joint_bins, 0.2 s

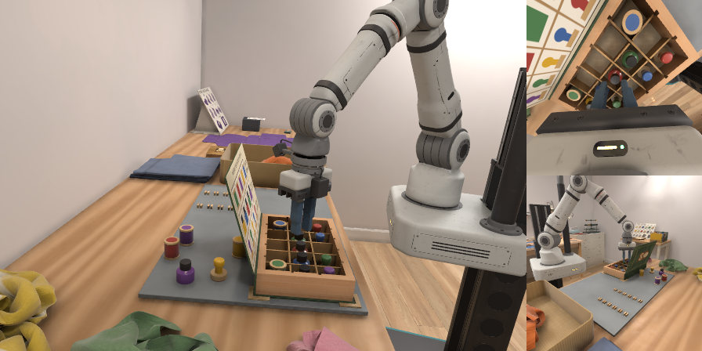R joints -52 30 106 0 45 83, 376 410 91, 0 0 -100, -52 -86 0, 24. Torso joints 452. Camera 286 1101 402, 24 -93 -29, -96 -27 7

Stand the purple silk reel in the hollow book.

132 121 113 129 151 123 56 128
